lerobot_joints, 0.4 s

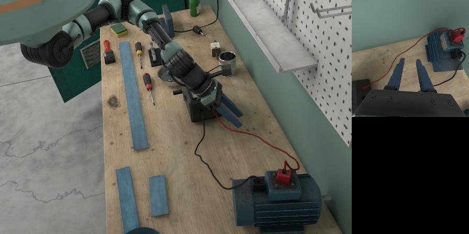R joints -52 87 107 123 -42 -57 114, 519 -102 211, 57 -22 -79, -35 -94 0, 32. Torso joints 781. Camera 298 -790 924, 4 72 -69, 98 -18 -12
{"j1.pos": -52.4, "j2.pos": 86.9, "j3.pos": 107.4, "j4.pos": 123.4, "j5.pos": -42.4, "j6.pos": -57.4, "j7.pos": 113.6, "grip.pos": 40, "t1.pos": 781.4}

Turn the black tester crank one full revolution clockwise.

{"j1.pos": -69.1, "j2.pos": 90.2, "j3.pos": 112.2, "j4.pos": 131.1, "j5.pos": -42.8, "j6.pos": -53.9, "j7.pos": 115.9, "grip.pos": 35, "t1.pos": 781.4}
